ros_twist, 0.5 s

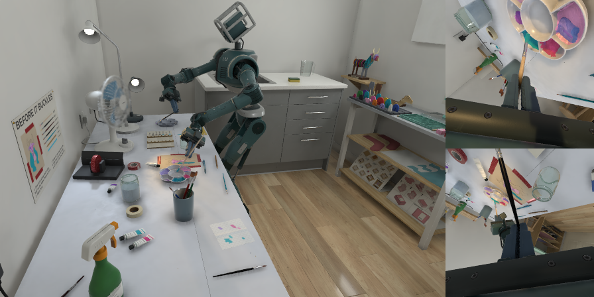R 449 275 205, -14 76 -63, -63 -56 -53, 3. L 428 653 111, 34 81 -49, -81 -1 -58, 7. Base. Camera 572 1831 685, -23 -88 -42, -97 23 3

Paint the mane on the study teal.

right_twist: {linear: {x: 0.000, y: 0.000, z: 0.000}, angular: {x: 0.00, y: 0.00, z: 0.00}}
right_gripper: {position: 0.000}
left_twist: {linear: {x: -0.025, y: -0.231, z: -0.013}, angular: {x: 0.00, y: 0.02, z: 0.00}}
left_gripper: {position: 0.000}
cmd_vel: {linear: {x: 0.000, y: 0.000}, angular: {z: 0.000}}
